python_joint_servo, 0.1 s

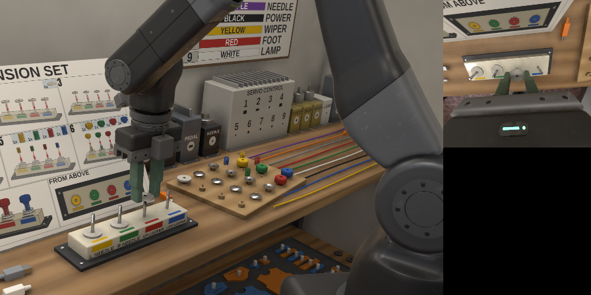R joints -50 40 97 0 43 18, 397 300 82, 0 0 -100, 53 -85 0, 29. Torso joints 462. Base. Camera -448 431 492, 90 -28 -34, -25 -96 11
arm.servo_j([-0.872, 0.697, 1.697, 0.001, 0.752, 0.312])
arm.gripper.move(0.029)
torso.move(0.462)
base.move(0.000, 0.000, 0.000)

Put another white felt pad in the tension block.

arm.servo_j([-0.871, 0.709, 1.698, 0.001, 0.739, 0.310])
arm.gripper.move(0.016)
